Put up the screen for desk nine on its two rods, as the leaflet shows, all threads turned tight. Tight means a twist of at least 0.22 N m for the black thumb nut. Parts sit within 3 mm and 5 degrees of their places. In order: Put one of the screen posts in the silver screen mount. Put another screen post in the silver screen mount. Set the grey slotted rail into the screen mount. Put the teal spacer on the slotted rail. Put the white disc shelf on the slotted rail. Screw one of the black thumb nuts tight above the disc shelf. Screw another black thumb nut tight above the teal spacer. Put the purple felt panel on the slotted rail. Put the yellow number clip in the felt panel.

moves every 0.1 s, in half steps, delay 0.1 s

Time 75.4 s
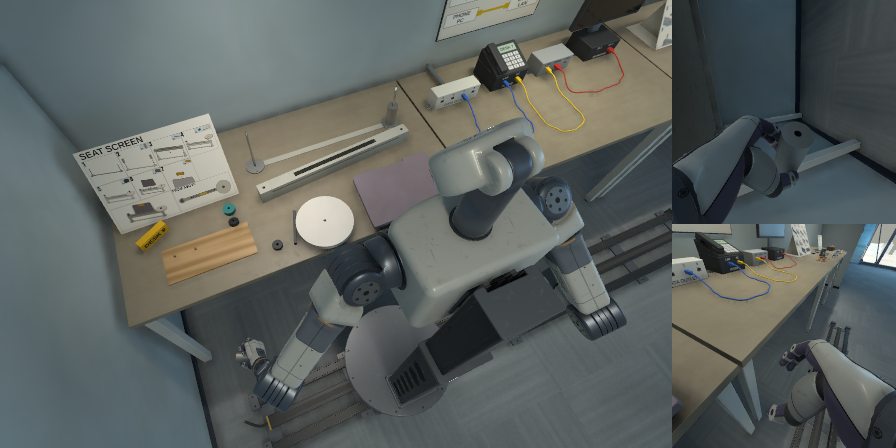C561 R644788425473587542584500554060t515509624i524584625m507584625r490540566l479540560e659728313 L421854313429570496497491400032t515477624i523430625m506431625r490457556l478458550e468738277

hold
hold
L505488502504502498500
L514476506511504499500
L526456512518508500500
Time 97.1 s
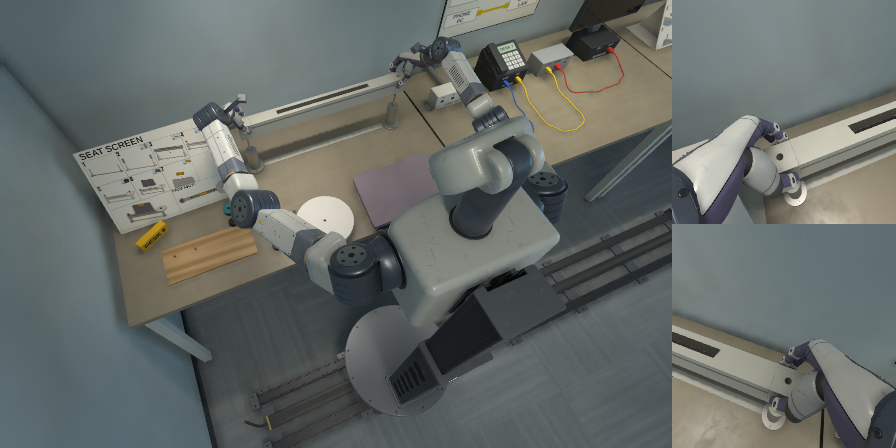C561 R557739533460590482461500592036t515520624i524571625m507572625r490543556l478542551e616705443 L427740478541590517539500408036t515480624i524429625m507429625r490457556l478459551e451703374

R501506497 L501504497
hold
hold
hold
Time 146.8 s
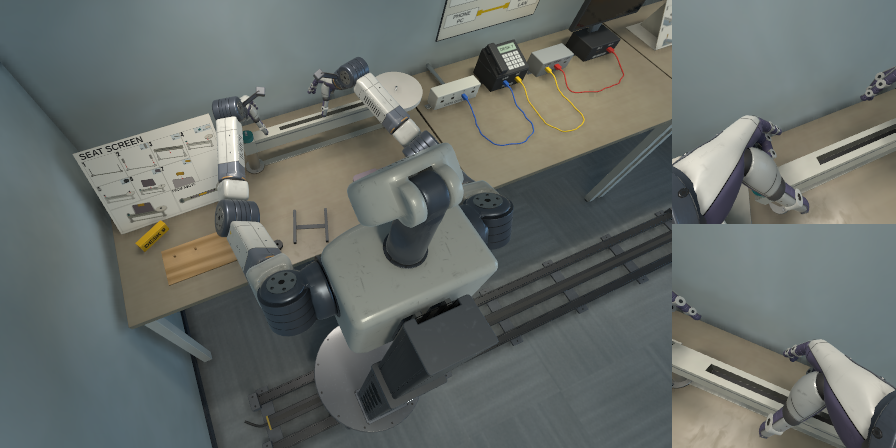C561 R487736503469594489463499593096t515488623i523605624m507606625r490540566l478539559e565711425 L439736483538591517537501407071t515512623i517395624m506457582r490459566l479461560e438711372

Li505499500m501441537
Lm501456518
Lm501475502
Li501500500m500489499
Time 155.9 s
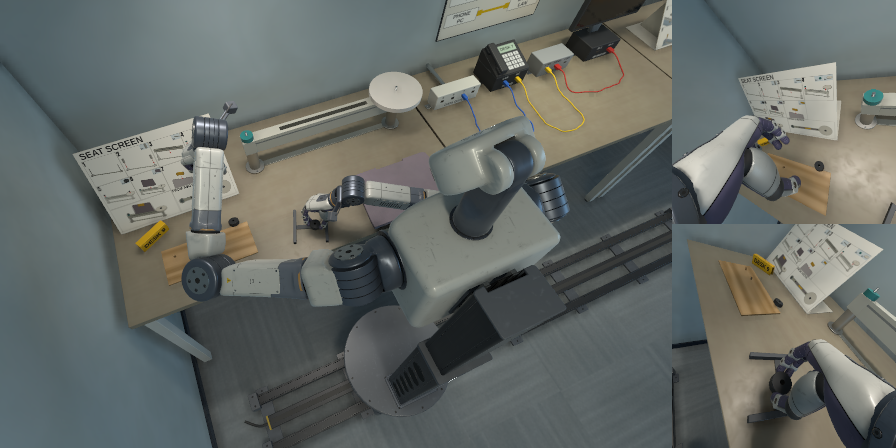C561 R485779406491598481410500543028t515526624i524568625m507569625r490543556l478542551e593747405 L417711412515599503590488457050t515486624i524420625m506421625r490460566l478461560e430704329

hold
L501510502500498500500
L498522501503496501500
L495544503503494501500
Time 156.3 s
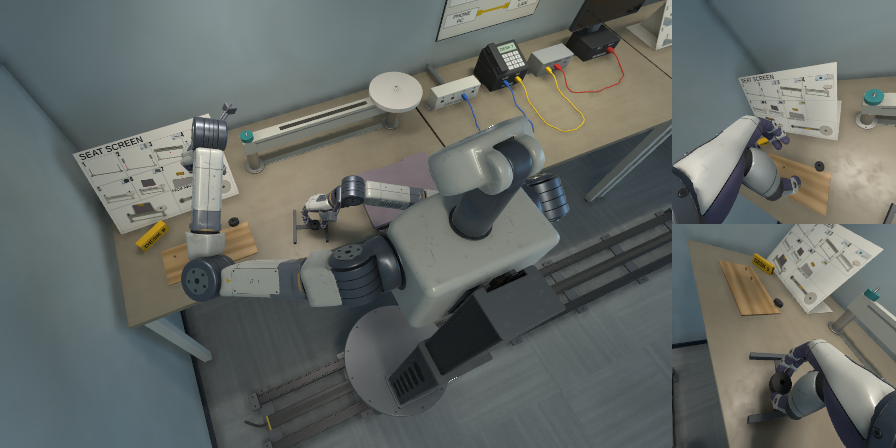C561 R485779406491598481410500543028t515526624i524568625m507569625r490543556l478542551e593747405 L417712412515599504590488458050t515486624i524420625m506421625r490460566l478461560e430704329

L493566503504492500500
Rt504520494 L494588505504488500500
L493604503506484499500
L494616501505480497500
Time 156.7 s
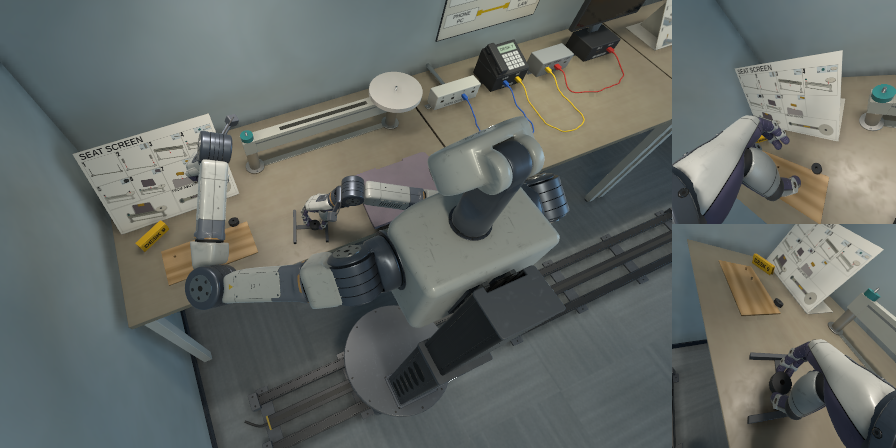C561 R485779406491598481410500543028t515526624i524568625m507569625r490543556l478542551e593747405 L415725413515599507592489463050t515486624i524420625m506421625r490460566l478461560e432709325

L492618497503478496500
L492618497499476498500
L492616497497474499500e521538498
L492606497496474500500
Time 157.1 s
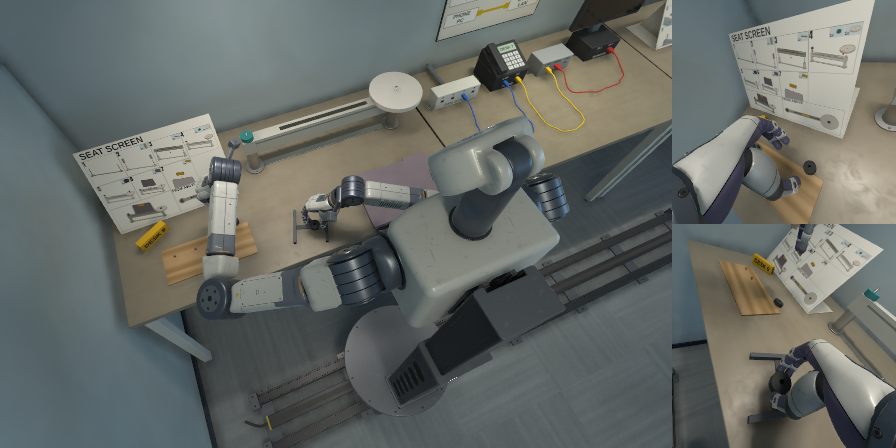C561 R485779406491598481410500543028t516526624i524569625m507569625r490543556l478542551e593747405 L414750413515598512597488478050t515486624i524420625m506421625r490460566l478461560e436719321

L492590497494476501500
Rt501519494 L495570498494480501500
L496550500495486503500
L498526501496492502500
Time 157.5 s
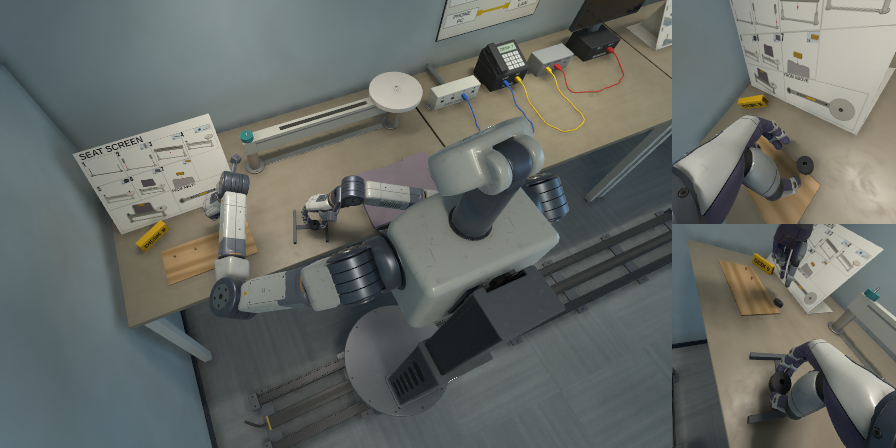C561 R485779406491598481410500543028t516526624i524569625m507569625r490543556l478542551e593747405 L412770413514599510599487496050t515486624i524420625m506421625r490460566l478461560e441726324

hold
hold
hold
hold
L498508501
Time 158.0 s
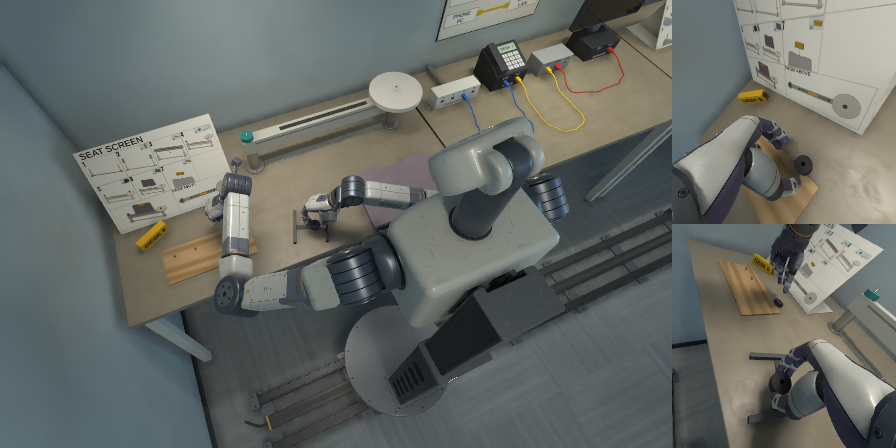C561 R485779406491598481410500543028t516526624i524568625m507569625r490543556l478542551e593747405 L412774413513599509599487500050t515486624i524420625m506421625r490460566l478461560e442727325

L501518502
L504534503
L504546503
L504552505
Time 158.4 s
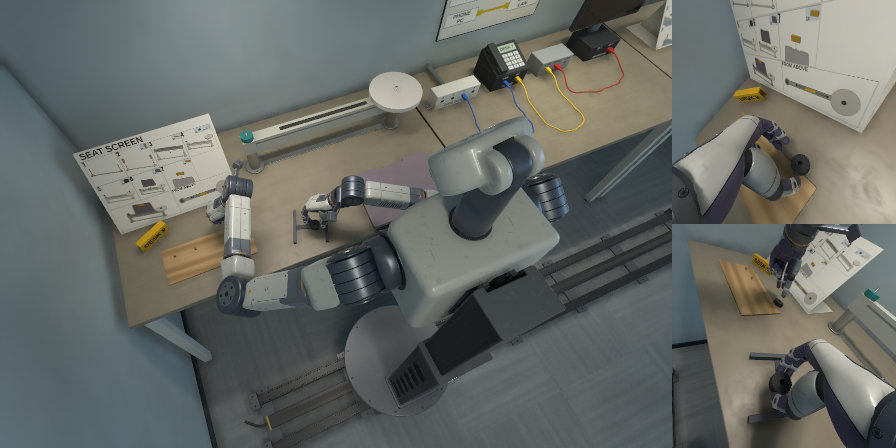C561 R485779406491598481410500543028t516526624i524568625m507569625r490543556l478542551e593747405 L412779413512599509599488500050t515486624i524420625m506421625r490460566l478461560e443728326

L504550503
L504540503
L504526503
L503514501
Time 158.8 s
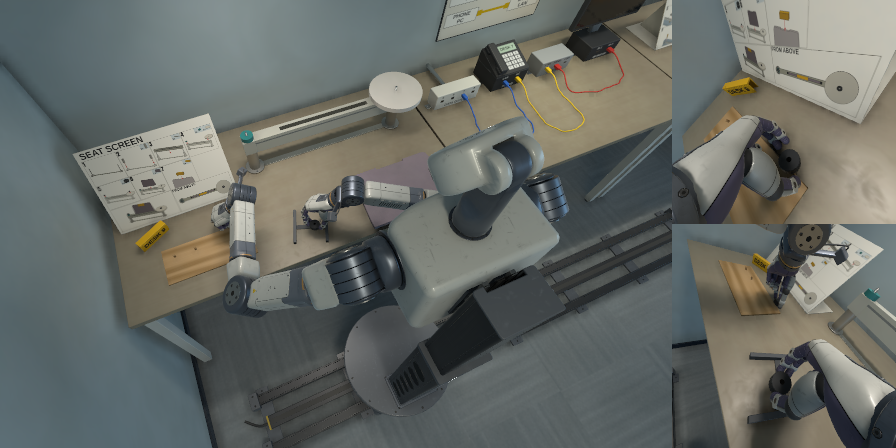C561 R485779406491598481410500543028t516526624i524568625m507569625r490543556l478542551e593747405 L413788414513599509599487500050t515486624i524420625m506421625r490460566l478461560e446732327

Rt500519495
L502504499502500499500
Lt500494500i500506500m500505500
Lt500488500i500512500m500511500
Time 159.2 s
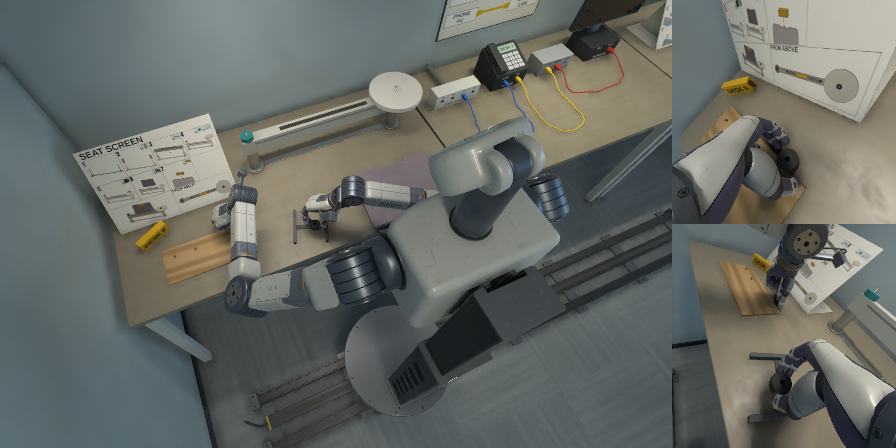C561 R485779406491598481410500543028t514525624i524568625m507569625r490543556l478542551e593747405 L413789414512599510599488500049t515485624i524421625m506421625r490460566l478461560e447732327

Lt500488500i500512500m500511501
Lt500489500i500512500m500511501
Lt500497499i500501500m501500500
Rt503520495m499491497 Lt501485496i499505498m500504498r500500497l501500498
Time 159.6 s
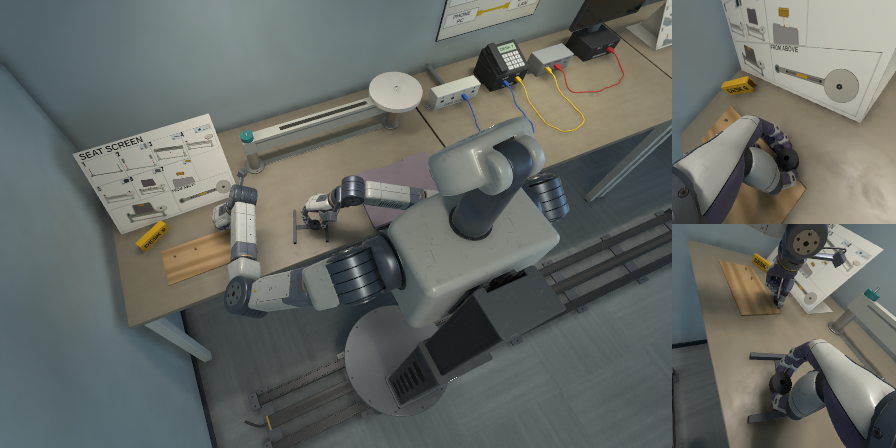C561 R485779406491598481410500543028t514525624i524568625m507569625r490543556l478542551e593747405 L413789414512599510599488500030t515477625i524432626m506431626r490460566l478461560e447732327

Lt503474491i498510496m500509495l501500497
Lt503473490i498513496m499512495r500500497
Lt503472491i498516496m499515495r500500497l501500497
L500500500t502473491r500500497
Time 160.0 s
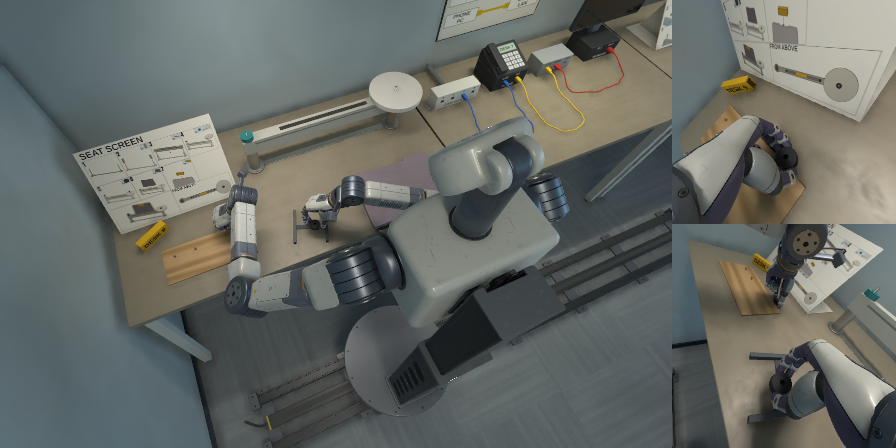C561 R485779406491598481410500543028t515526624i523568625m506569625r490543556l478542551e593747405 L413789414512599510599487500028t516474624i524431625m506430624r490460563l479461557e447732327

Lr500500497l500500498
Lr500500497l500500498
hold
R501500502 Lr500499497l500499498
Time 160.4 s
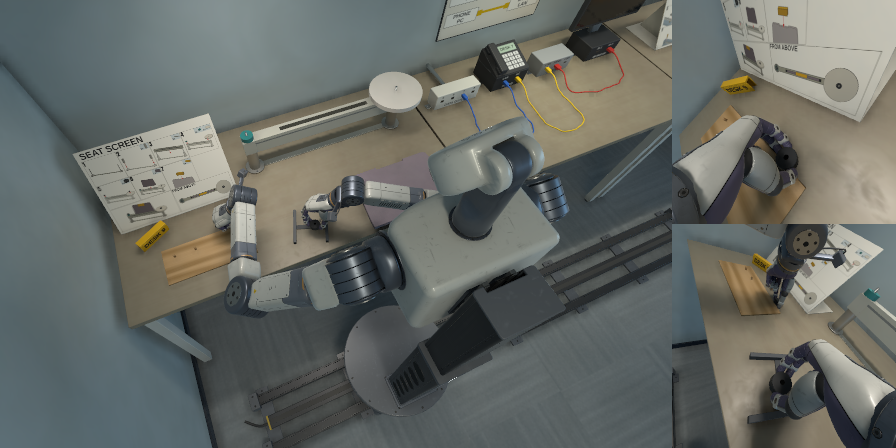C561 R485779406491598481410500543028t515526624i523568625m506569625r490543556l478542551e593747405 L413789414513599510599487500027t515474624i524432625m505431625r490460559l479461554e447732327

R504496509 L500496500
R510492522502502499500 L500488500
R518486542502504499500 L498476501r499499499l500499498
R528478562502506499500 L499464503e487484500
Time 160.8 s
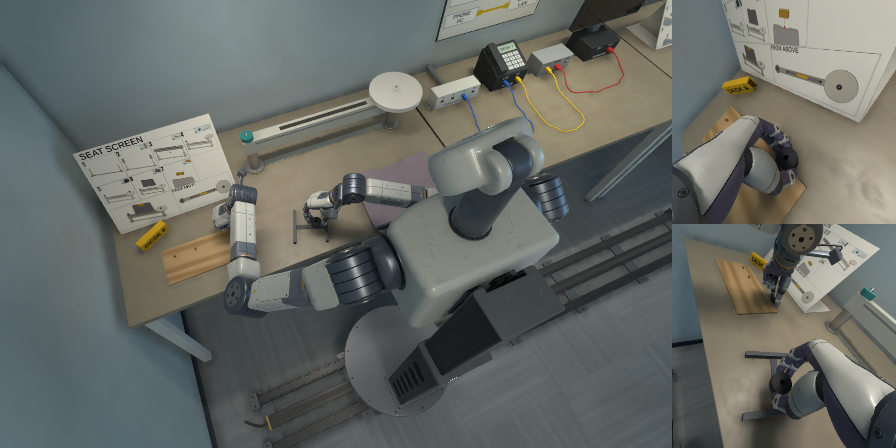C561 R486778409491598482410500543028t515526624i523568625m506569625r490543556l478542551e594747406 L413788414513599510599487500027t515474624i524432625m505431625r490459557l479460552e446732327

R537472585503508496500 L501452515503500501500
R543468599503508496500 L503444530505500502500r500498499
R547466606503508496500 L506440548511500504500
R548464608503510496500 L507436570516498506500
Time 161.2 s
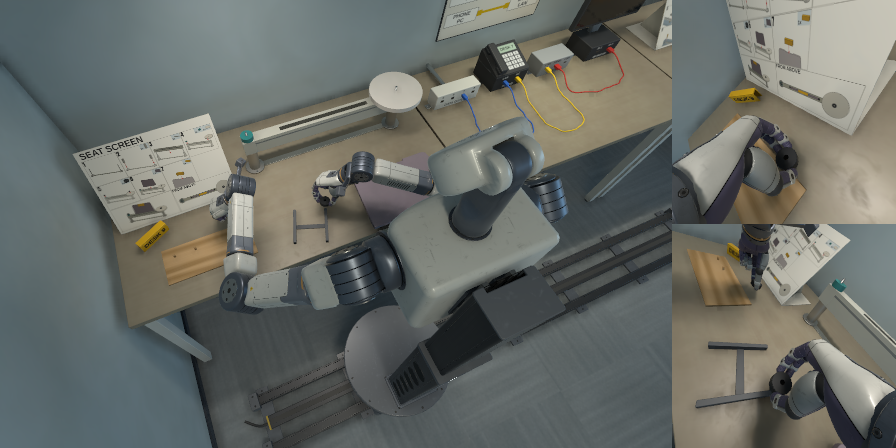C561 R495772428492598484412501548028t515526624i523568625m506569625r490543556l478542551e599743413 L413777418511599513599489499027t515474624i524432625m505431625r490458556l478459551e444729328

R549462610505510496500 L513432587519498506500
R548464608505510497500 L515432595517498507500
R551462609505512497500 L520432601515498508500
R553462605503516496500 L525432601514498506500
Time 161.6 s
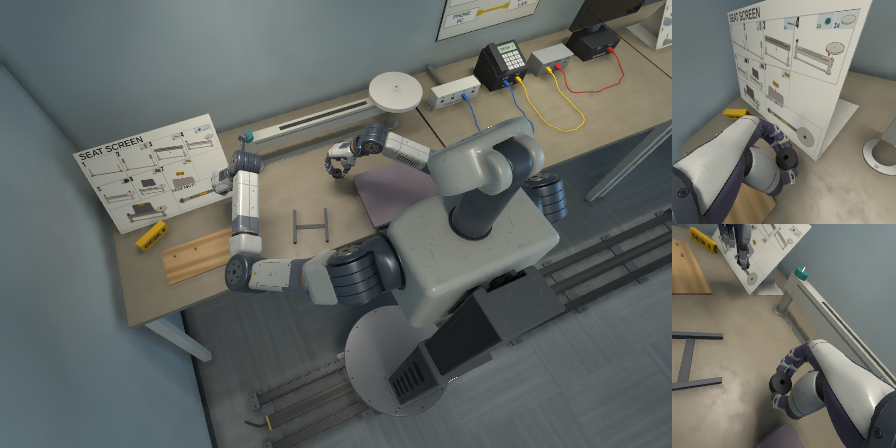C561 R505764452493599488416501555028t515526624i523568625m506569625r490543556l478542551e605737422 L416762438506597525600493500027t515474624i524432625m505431625r490457556l478459551e446728341

R555460604501520497500 L526430601512498507500e522470587
R559458603501522497500 L527428598510496506500e526460590
R558458601504524498500 L526426594508496507500e530456590
R560456600504526498500 L526428590507496505500e535452585
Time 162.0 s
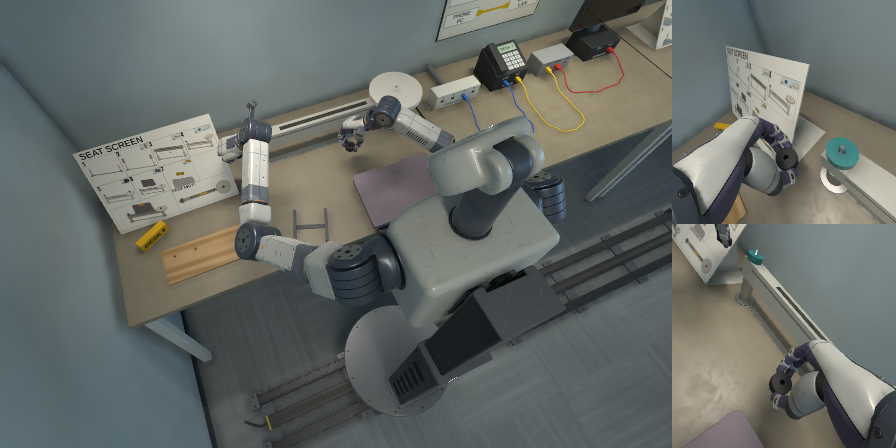C561 R517755474494599490426502567028t515526624i523568625m506569625r490543556l478542551e610730429 L421747459501594533600498501027t515474624i524432625m505431625r490457556l478459551e451722360

R561458599502526499500 L521444576505496506500
R561458599500526500500 L519462562504496505500
R564460596500526500500 L513488540504498503500
R566460595501528502500e516460523 L507508523
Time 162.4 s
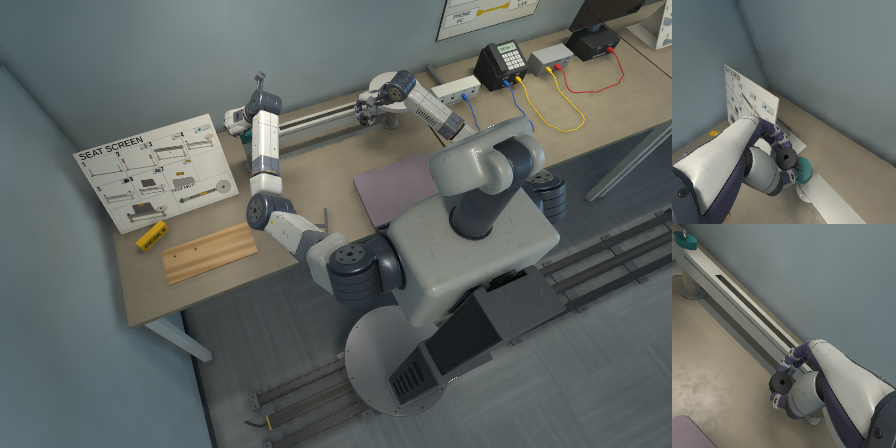C561 R530746496492599492440502580028t515526624i523568625m506569625r490543556l478542551e613722434 L425736475497593536600502504027t515474624i524432625m505431625r490457556l478459551e459712376

R569462593503528505500 L501520511
R575462595503530510500t501520494 L499520503
R575466590503530510500m501491496 L502512499
R573470587503528510500t502523493i498488497m501490496
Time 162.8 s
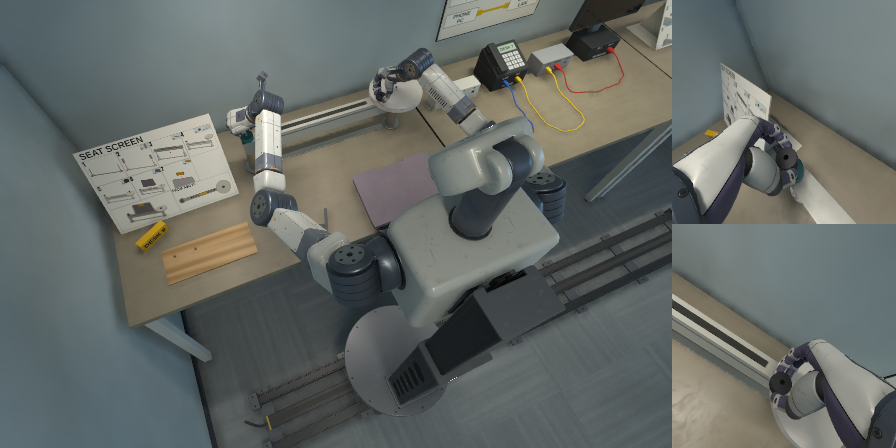C561 R545738516486599495458499591028t514526624i523568625m506569625r490543556l478542551e616715439 L426740477497593537600502504027t515474624i524432625m505431625r490457556l478459551e461712379

R564482573502524508500t502521493 L500500500
R551494560502520508500
R535508541503514505500t503524492i499487496m499489496
R520520524501508502500t502521494i499489497m499491497
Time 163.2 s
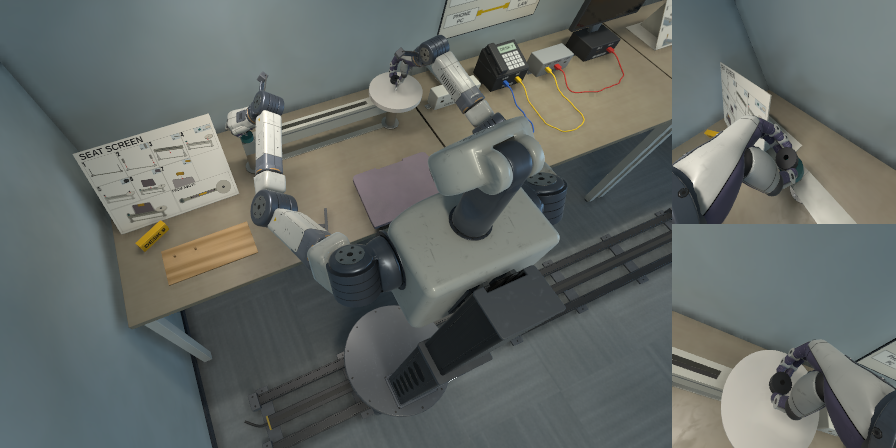C561 R558735531479598498474496597028t514526624i523568625m507569625r490543556l478542551e617709441 L426740477497593537600502504027t515474624i524432625m505431625r490457556l478459551e461712379

R510524511t502519495
R502520504m500491497
R499512498
R499504498
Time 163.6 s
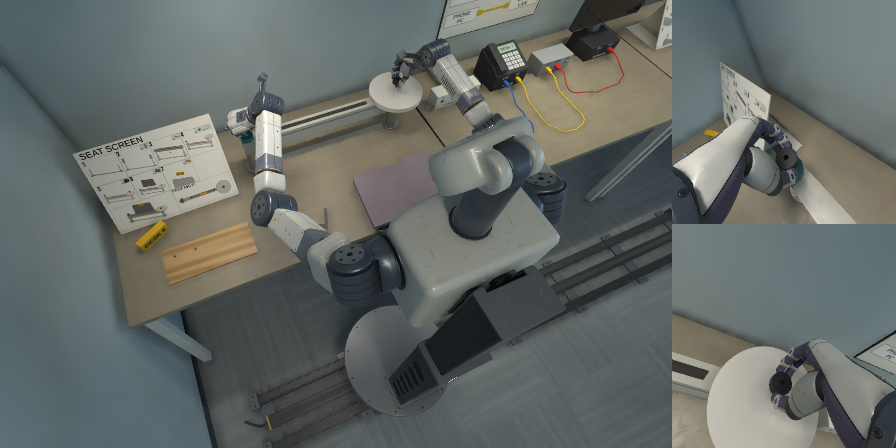C561 R559739534479598499476496597028t514525624i524568625m506569625r490543556l478542551e617710441 L426740477497593537600502504027t515474624i524432625m505431625r490457556l478459551e461712379

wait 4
R498498501
Rt503520494
hold
hold
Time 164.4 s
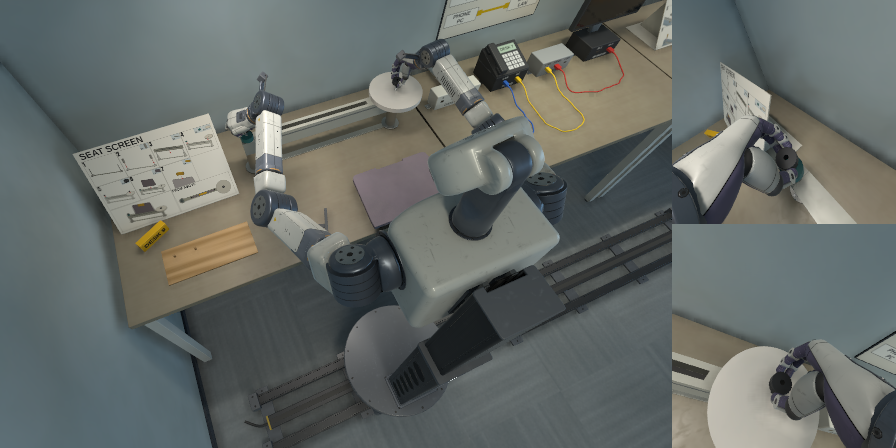C561 R559739534479598499476496597028t514525624i524568625m506569625r490543556l478542551e617710441 L426740477497593537600502504027t515474624i524432625m505431625r490457556l478459551e461712379

R499502498 L500502500499500503500
R499506498501500497500 L502506499495500504500
R502510499500500496500 L502508499495500504500
R500510500 L500508500
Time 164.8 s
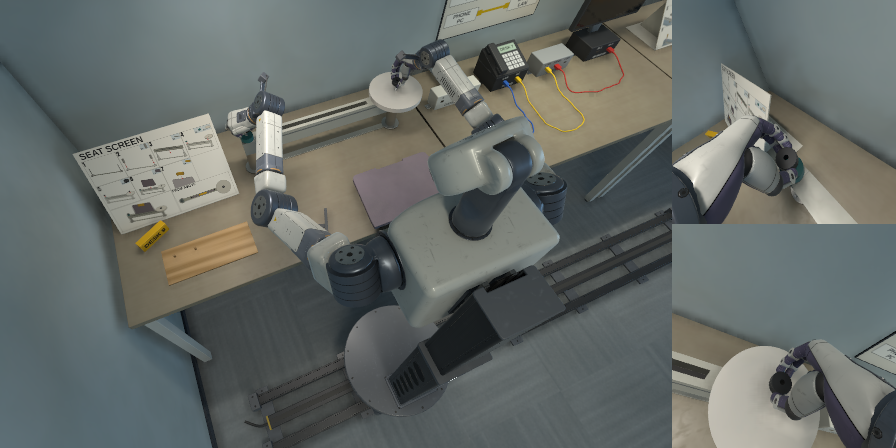C561 R559740533479598499476496597028t515525624i524568625m506569625r490543556l478542551e617710441 L426741477495593536600504504027t515474624i524432625m505431625r490457556l478459551e462712379

R500510500 L500510500
R500508500 L500508500
R500506500 L500506500
R500506500 L500506500
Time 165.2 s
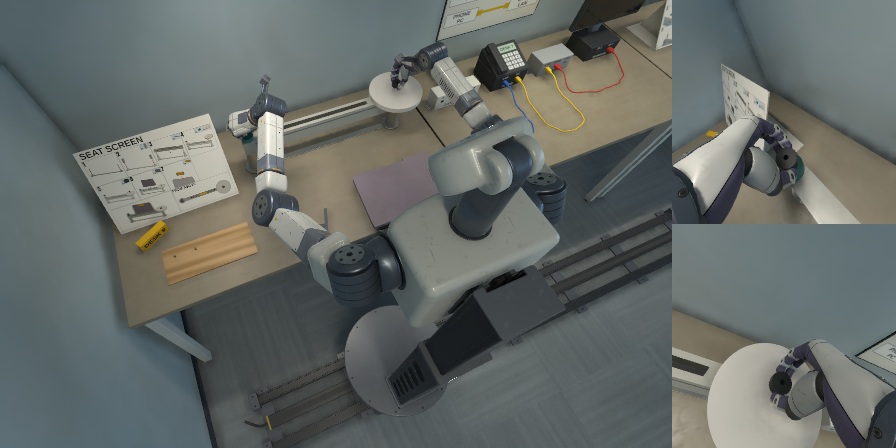C561 R559742533481598499476496597028t515525624i524568625m506569625r490543556l478542551e616711441 L426743477494594535600505504027t515474624i524432625m505431625r490457556l478459551e462713379

R500508500 L500508500
R500508500 L500508500t502473491i497516495m501514495l500499500
R500512500t503521494 L500510500
R500512500t503520494 L500510500
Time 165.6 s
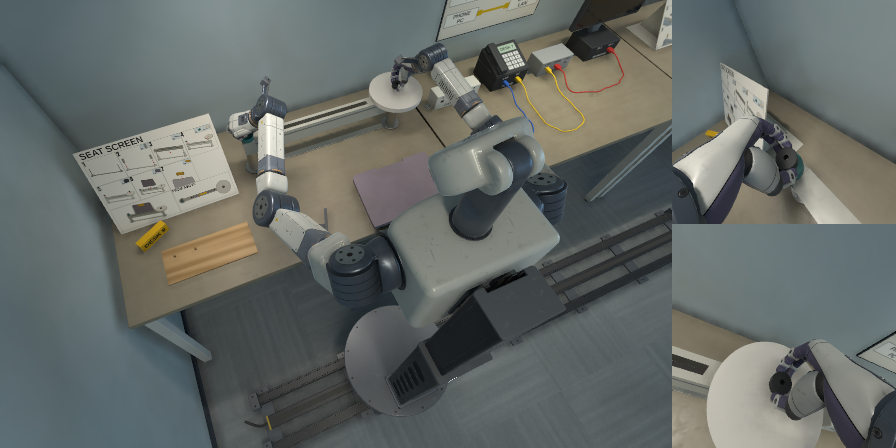C561 R559743533481598499476496597028t515525624i524568625m506569624r490543556l478542551e616711440 L426744477494594535600505504027t515474624i524432625m506431625r490457556l478459551e463713379

R500508500 L499508498
hold
Ri498489497 L500504500
L500504500498498501500
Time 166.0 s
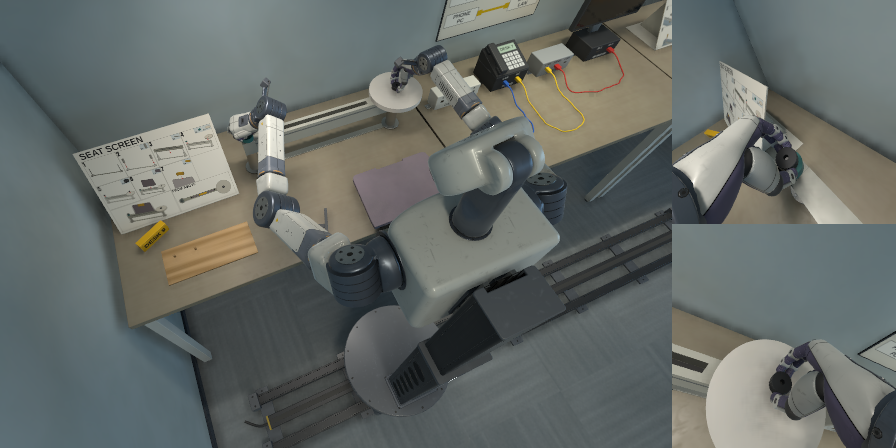C561 R559745533481598499476496597028t515526624i524568625m506569625r490543556l478542551e616712440 L426745477494594535600505504028t515474624i523432625m507431625r490457556l478458551e463714379

hold
hold
R498500501t501510498i499494499m500496499 L498500501t501486497i499508498m500507498
R496498502t500501500i501500500m500499500 L498498496t500501500i500501500m500501500
R479498499t500498500i500502500m500502500 L499498480t500502500i500498500m500498500
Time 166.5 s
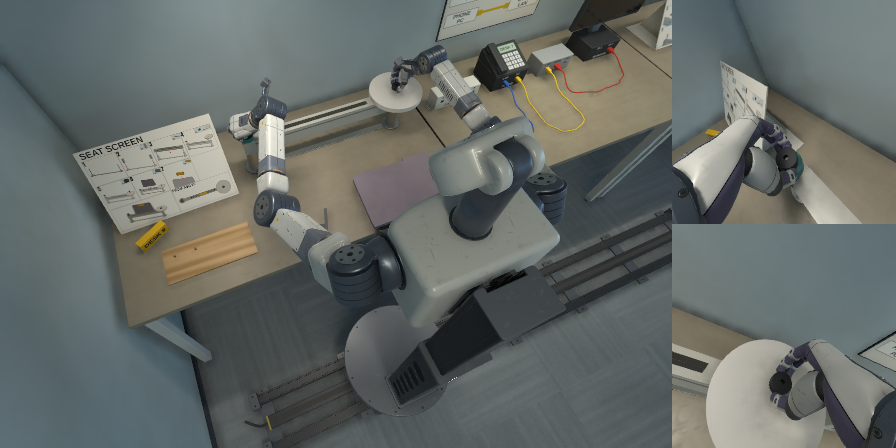C561 R559745533481598499476497597028t515525624i523568625m506569625r490543556l478542551e616712440 L426745477494594534600505505028t515475624i523432625m507431625r490457556l478458551e463713379

R463500493t500497500i500504500m500504500 L500498462t500504500i500496500m500496500
R459498489t501495500i500507500m500507500r500499502l500499501 L500498458t499507500i499494500m500493500r500501502l500501501
R472498487i500506500r500497503l500499503 L503498470i500494499m500495500r500500504l501503503
R511500477r500498506l500499503 L525500506t500504500i500496500r500501505l500501504
